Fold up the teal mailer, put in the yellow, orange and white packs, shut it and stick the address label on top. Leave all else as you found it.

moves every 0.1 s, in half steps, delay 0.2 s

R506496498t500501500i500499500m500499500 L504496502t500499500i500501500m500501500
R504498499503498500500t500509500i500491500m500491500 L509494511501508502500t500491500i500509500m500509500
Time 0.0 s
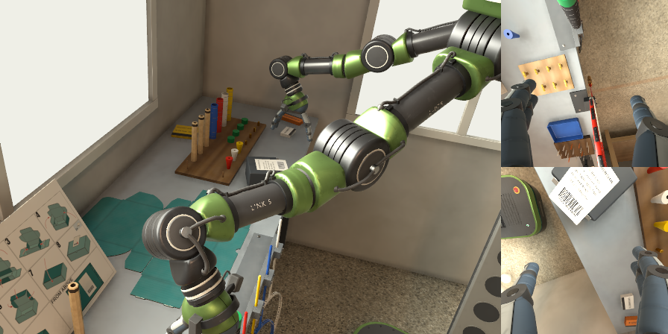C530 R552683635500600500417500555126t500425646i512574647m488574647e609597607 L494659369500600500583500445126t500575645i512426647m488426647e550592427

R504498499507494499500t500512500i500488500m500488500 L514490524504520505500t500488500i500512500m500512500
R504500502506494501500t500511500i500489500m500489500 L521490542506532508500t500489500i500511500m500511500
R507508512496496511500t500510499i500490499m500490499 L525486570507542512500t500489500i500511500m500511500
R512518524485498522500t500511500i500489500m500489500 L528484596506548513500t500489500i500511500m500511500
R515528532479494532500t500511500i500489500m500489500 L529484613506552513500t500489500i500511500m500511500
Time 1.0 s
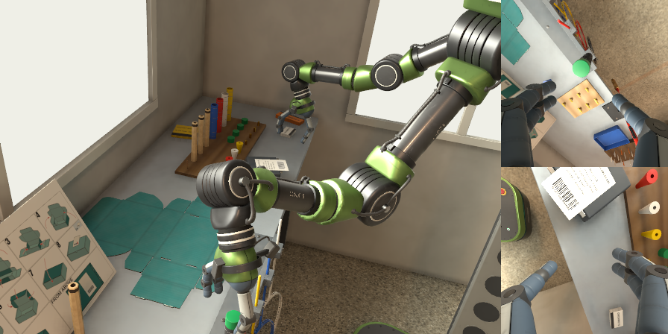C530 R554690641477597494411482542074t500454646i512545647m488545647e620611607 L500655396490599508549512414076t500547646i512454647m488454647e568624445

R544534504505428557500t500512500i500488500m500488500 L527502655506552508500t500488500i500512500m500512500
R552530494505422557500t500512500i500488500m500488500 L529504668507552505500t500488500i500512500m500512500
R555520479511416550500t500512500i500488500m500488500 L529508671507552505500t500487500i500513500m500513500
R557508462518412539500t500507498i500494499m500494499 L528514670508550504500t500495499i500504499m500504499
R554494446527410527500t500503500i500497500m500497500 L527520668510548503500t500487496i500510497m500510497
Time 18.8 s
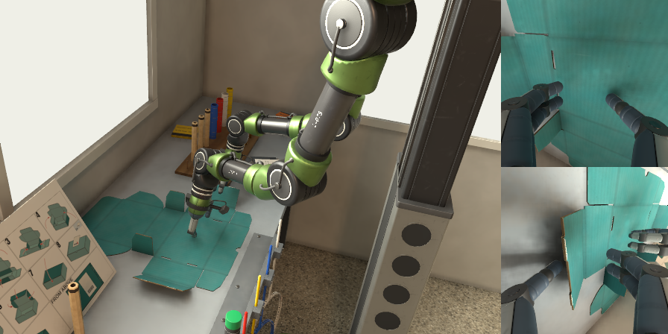C530 R490716576472577443487438423064t500459645i512540647m488540647e575633555 L478719535498592539469536412061t500538645i512460647m488460647e534630466

R490490465 L503512500t500506501
R493478475 Lt500508501
R494466479 Lt500509501
R494460477
R492456471t500503500 Lt500509502
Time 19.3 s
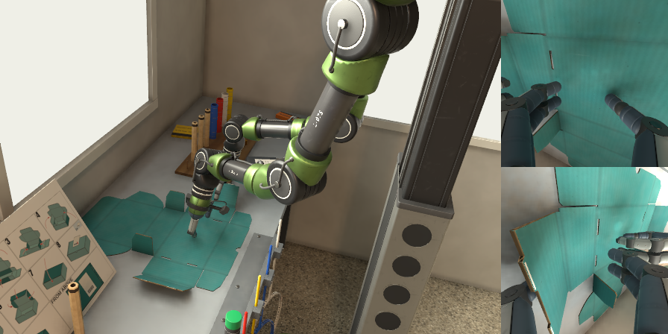C530 R488715568472577443487438423067t500456645i512541647m488541647e576633554 L478719535497593538469535412061t500538645i512460647m488460647e534630466

R491456463 Lt500510502
R488458456t500505500
R486462447t500506501 Lt500510501
R485466443t500507501 Lt500511501
R485472446t500507501
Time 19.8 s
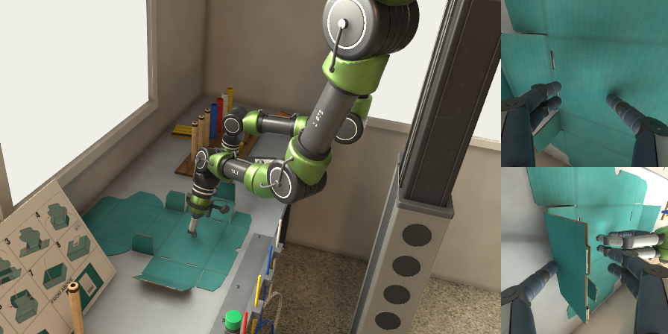C530 R486705562472578444487439422069t500454645i512541647m488541647e579633552 L478718536497593538469535412063t500540645i512460647m488460647e534630467

R496476475t500506501 Lt500511501
R504476512
R515464547
R518448565t500501500 Lt500512501
R518426558t500500499 Lt500513501
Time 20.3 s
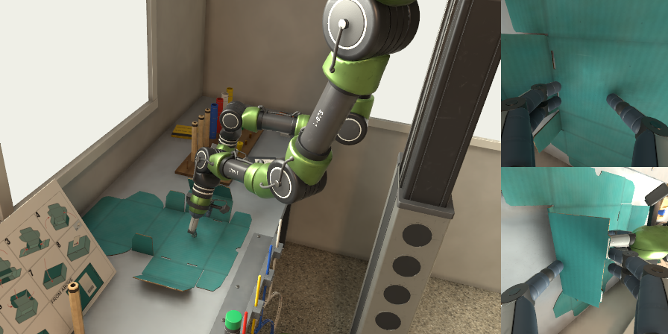C530 R485699557472578444487439422063t500461646i512541647m488541647e580633552 L478718536497593538469535412063t500540645i512460647m488460647e534630467

R510410535t500499499 L501510492t500514501
R496420488t500497500 L496484475
R484446441t500497500 L489454450506500498500t500514500
R472486397506500498500 L474420403516502495500
R466520371512500496500 L462400359528504493500t500496499
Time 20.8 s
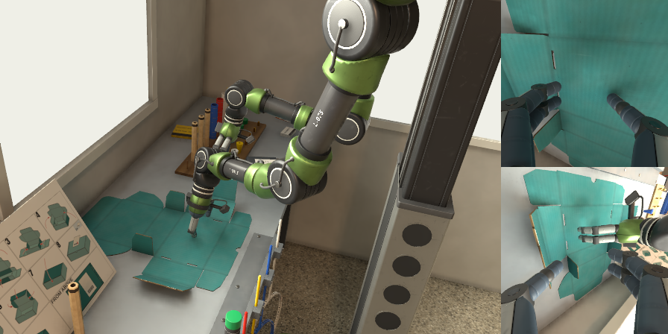C530 R487683565472577443487438423064t500460646i512541647m488541647e581634552 L477717534498593538469535412071t500548647i512460647m488460647e536631463

R464550362521502494500 L455406318537506491500t500490500
R465570367528504493500 L450424297537506491500t500490500
R467584378532504492500 L445454286537506491500
R468594392534504491500 L442484286534504491500
R471596406527504492500 L446522307528504493500
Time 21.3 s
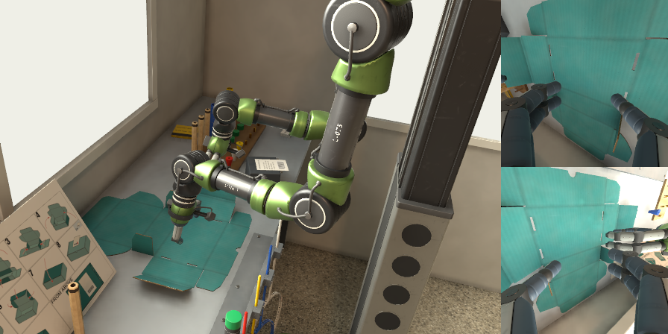C530 R479690538475585454483449415066t500458646i512541647m488541647e575633551 L468699501505582557470555422068t500544646i512460647m488460647e549633446

R476592419 L458558342
R483584434 L475578398
R493576452501500502500 L494584457
R498556471 L503566495
R501532489 L506538508
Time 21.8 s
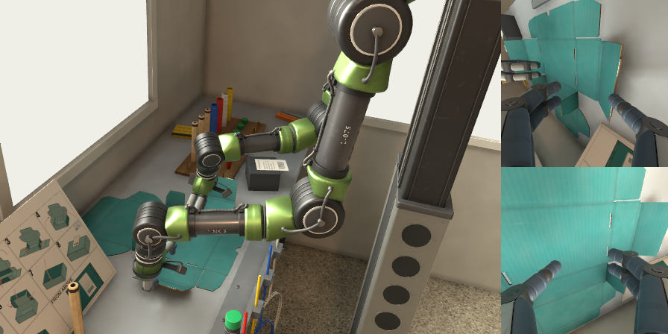C530 R473709521478592468479463409066t500458646i512541647m488541647e564632547 L459705469510572569471568433066t500543646i512460647m488460647e543633445

hold
hold
hold
hold
hold
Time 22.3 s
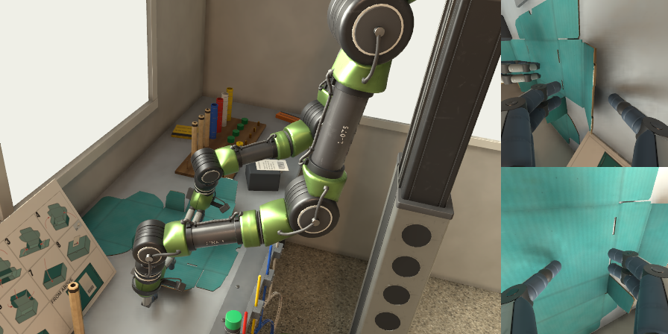C530 R473716517477592468480463409066t500458646i512541647m488541647e560631545 L459714468509573568470567432066t500543646i512460647m488460647e541633445

hold
hold
L502498503
hold
hold
hold
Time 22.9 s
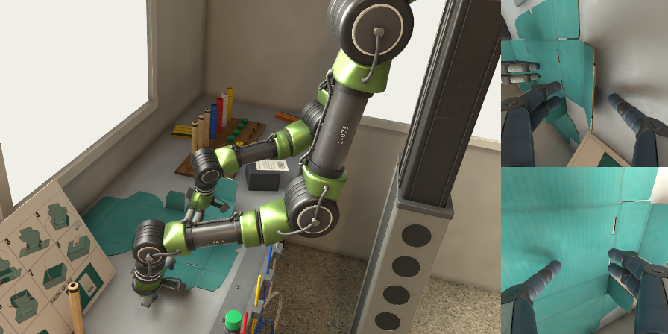C530 R473716517477592467480463409066t500458646i512541647m488541647e560631545 L459714468509573568470567432066t500543646i512460647m488460647e541633445

R502510499 L509504524
R502518499 L516508546
R503522500 L521508562
R501518502 L520504563
L518500558
Rt500497501 L513498548
